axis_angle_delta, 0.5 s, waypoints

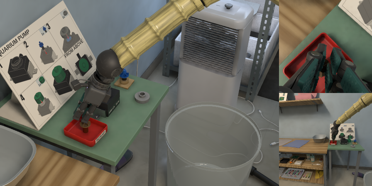R 1021 -62 82, 42 7 -90, 17 -99 0, 10. Camera 646 1039 1109, 13 -77 -63, -98 -18 1

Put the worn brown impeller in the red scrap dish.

position: 0.0 0.0 -0.4; gripper: 0.0
